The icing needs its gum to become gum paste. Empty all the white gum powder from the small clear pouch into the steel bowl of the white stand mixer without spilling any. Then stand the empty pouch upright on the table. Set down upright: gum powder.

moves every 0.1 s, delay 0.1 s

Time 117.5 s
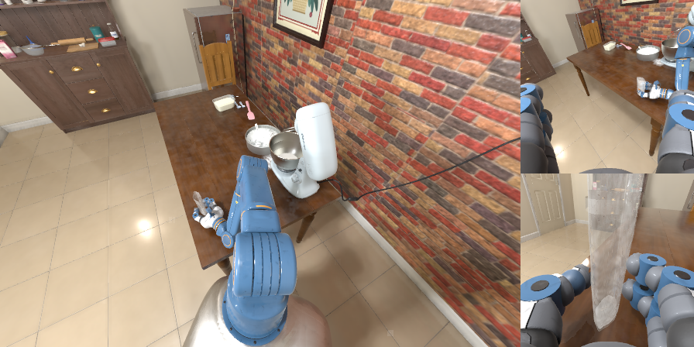C550 R433694360427507568568501574031t500474616i516528618m485527618e494623356 L370584247515520597598512482115t500572616i515429617m485429617e427533180

Ri500502500
Ri500500499
hold
hold
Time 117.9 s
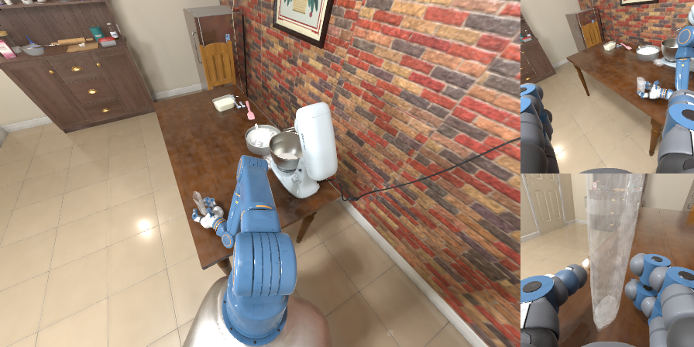C550 R433694360427507568568501574039t500469616i516530618m485530618e494623356 L370584247515520597598512482115t500572616i515429617m485429617e427533180

hold
R503499496t500495500i499506500m500505500
R506499491t500489500i499511500m500511500
R510497485t500484500i500516500m500516500e514507499
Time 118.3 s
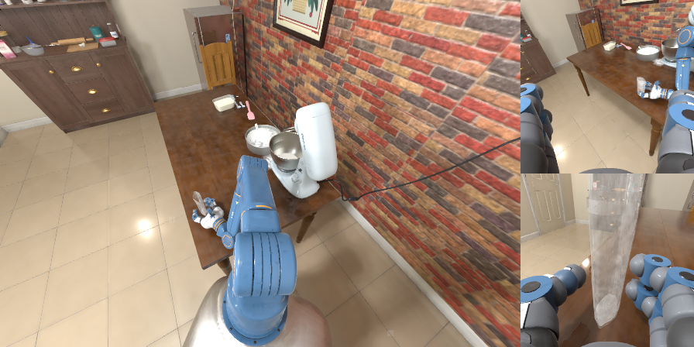C550 R433694359427507568568501574042t500467616i515532617m485532618e494623356 L370584247515520597598512482115t500572616i515429617m485429617e427533180

R513494479t500486500i500514500m500514500e524509499
R518489473e529509498
R522484469e533508497
R523477471e535504496
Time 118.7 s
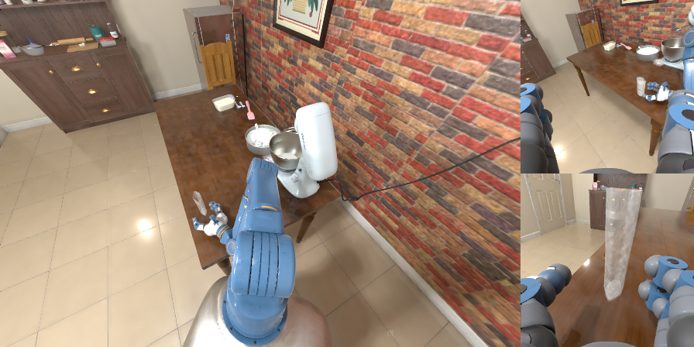C550 R440690349427508568568500573070t500453616i515545617m485545618e503626355 L370584247515520597598512482115t500572616i515429617m485429617e427533180

R522471474e538499496
R521467479e531491498
R518467484e527488498
R513474490e525491496
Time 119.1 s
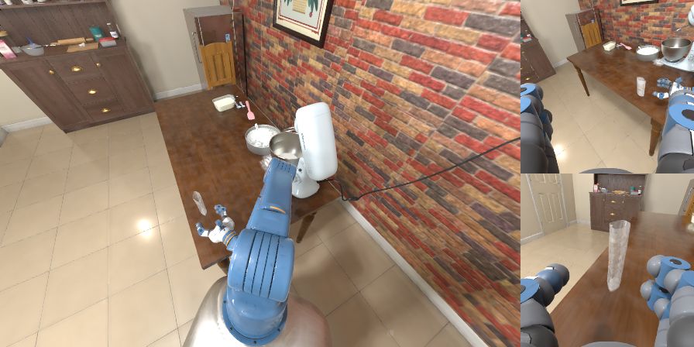C550 R450676337427508568568500573073t500451616i515547617m485547618e521624354 L370584247515520597598512482115t500572616i515429617m485429617e427533180

R508483495e517494497
R504492498
R501497500
hold
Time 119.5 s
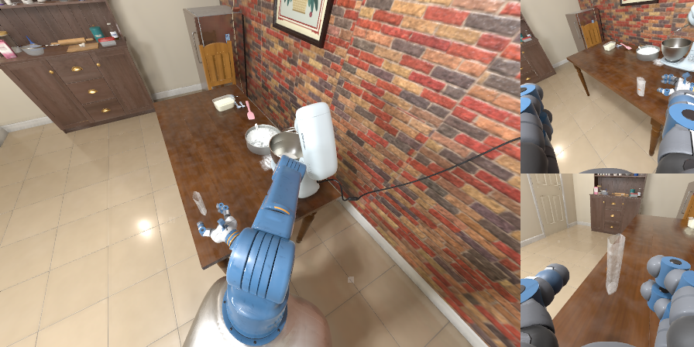C550 R453671336427507568568500574073t500451616i515547617m485547618e525622353 L370584247515520597598512482115t500572616i515429617m485429617e427533180

hold
hold
hold
hold
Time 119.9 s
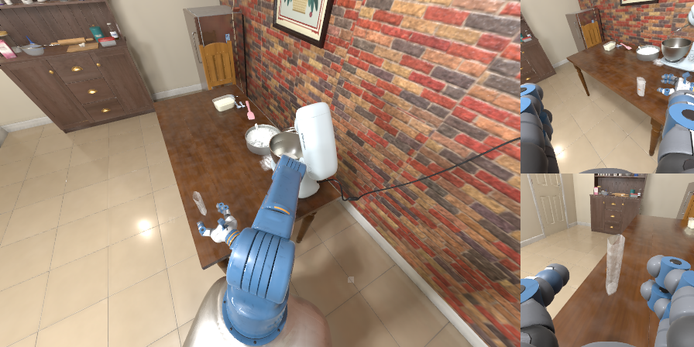C550 R453671336427507568568501574073t500451616i515547617m485547618e525622353 L370584247515520597598512482115t500572616i515429617m485429617e427533180

hold
hold
hold
hold
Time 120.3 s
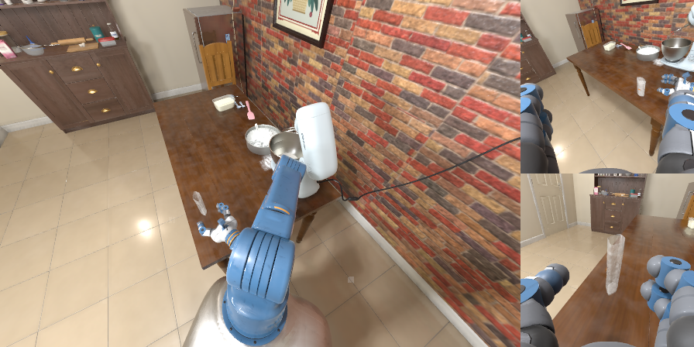C550 R453671336427507568568501574073t500451616i515547617m485547618e525622353 L370584247515520597598512482115t500572616i515429617m485429617e427533180

hold
hold
hold
hold
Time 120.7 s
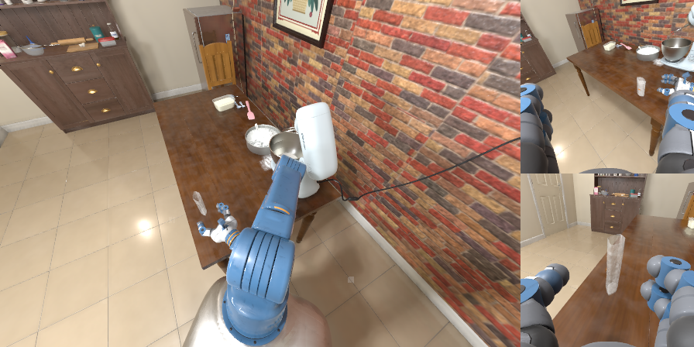C550 R453671336427507568568501574073t500451616i515547617m485547618e525622353 L370584247515520597598512482115t500572616i515429617m485429617e427533180

hold
hold
hold
hold
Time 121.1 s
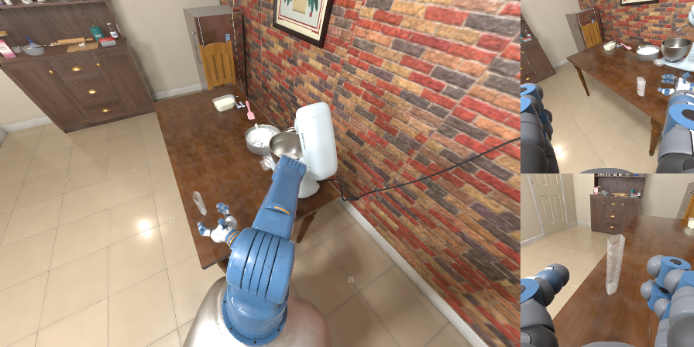C550 R453671336427507568568501574073t500451616i515547617m485547618e525622353 L370584247515520597598512482115t500572616i515429617m485429617e427533180

done
